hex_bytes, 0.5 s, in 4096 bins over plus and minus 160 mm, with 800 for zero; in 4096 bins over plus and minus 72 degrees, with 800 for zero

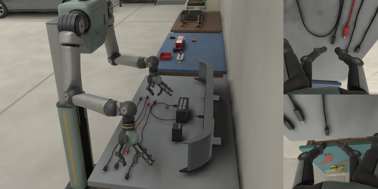R -89 820 1066, -3 94 -35, 98 -3 -17, 20, tips 0 -19 145, 23 102 129, 0 18 146, -23 101 130. L 59 826 1790, 6 98 16, -97 2 23, 20, tips 0 20 145, 23 -103 129, 0 -18 146, -23 -103 129. Base. Camera 896, -2 42 91, 100 4 0

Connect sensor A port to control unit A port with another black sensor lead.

7C87DA87B8117F683CD7F8008008008008008008008008008008008007E980083D8027DF7D9D67800800800800800800800800800800800800800800800
